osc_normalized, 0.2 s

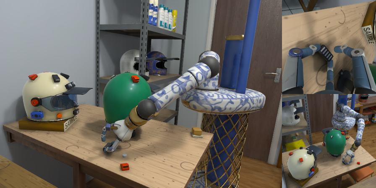R 692 106 28, 46 -49 -74, -37 -86 34, 47, tips 0 -35 146, 21 12 143, -28 21 146. Base. Camera 928 876 429, -44 -87 -21, -90 44 5

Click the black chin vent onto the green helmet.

[-0.001, 0.006, 0.014, 0.000, 0.000, 0.000, 0.64, 0.000, 0.018, -0.003, -0.013, -0.009, 0.001, 0.004, -0.018, -0.003, 0.000, 0.000, 0.000]
